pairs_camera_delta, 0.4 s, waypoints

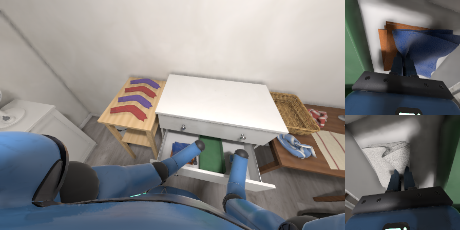R 482 373 892, 24 55 80, -95 -3 31, 14. L 129 307 921, -18 49 85, -96 -26 -5, 11. Base. Head 11 52. Camera 965, 0 -62 -78

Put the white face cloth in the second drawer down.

R: position x=-3 y=+3 z=+4 rotation rx=-0.1 ry=+0.1 rz=-0.1 grip=-6 | L: position x=+4 y=+3 z=+3 rotation rx=+0.0 ry=-0.4 rz=+0.3 grip=-5 | base forward=+0 left=+0 turn_left=+0.0
